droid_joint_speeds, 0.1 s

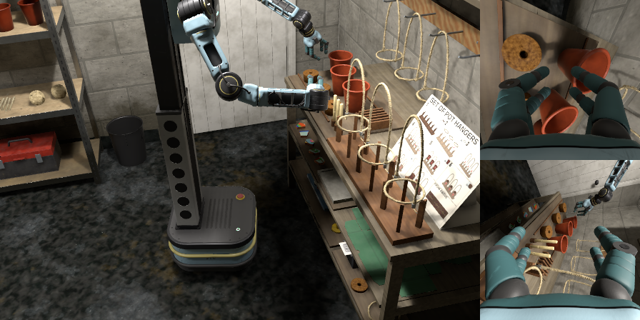R joints 20 31 -15 68 102 -88 -85, 475 -177 1012, -3 92 -38, 18 38 91, 100, tips 19 -58 131, 19 58 131, -19 58 131, -19 -58 131. L joints 48 54 -78 74 42 -47 -112, 557 422 901, 41 23 -88, 77 43 47, 30, tips 19 23 131, 19 -23 131, -19 -23 131, -19 23 131. Torso joints 877. Base. Camera 339 -1859 1931, -8 81 -59, 100 5 -7

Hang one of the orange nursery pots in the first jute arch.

[0.01, 0.00, 0.00, -0.01, 0.00, 0.00, 0.00, 0.10, 0.000, 0.000, 0.000, 0.000, 0.000, 0.000, 0.000, 0.000, 0.000, 0.000, 0.000, 0.000, 0.13, -0.26, 0.03, -0.43, 0.17, 0.02, -0.29, 0.73, 0.000, 0.000, 0.000, 0.000, 0.000, 0.000, 0.000, 0.000, 0.000, 0.000, 0.000, 0.000, 0.000, 0.000, 0.000, 0.00]
